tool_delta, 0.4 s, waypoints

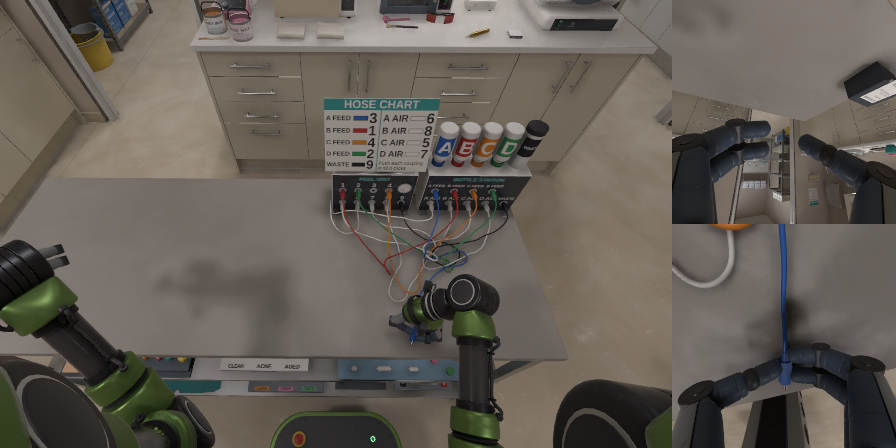R 191 813 244, -2 100 -10, 97 0 -24, 5, tips 0 -10 126, 12 11 129, -12 12 130. L -582 557 307, -32 72 61, -91 -5 -42, 27, tips 0 23 129, 12 -21 130, -12 -21 130. Base. Head 0 54. Camera 1665, 0 81 58, 100 0 0

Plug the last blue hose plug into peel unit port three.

R542473394508532457495t500515490i500487492m500485492 L500500500500500500499t500500500i500499500m500500500 B500500500 E501500
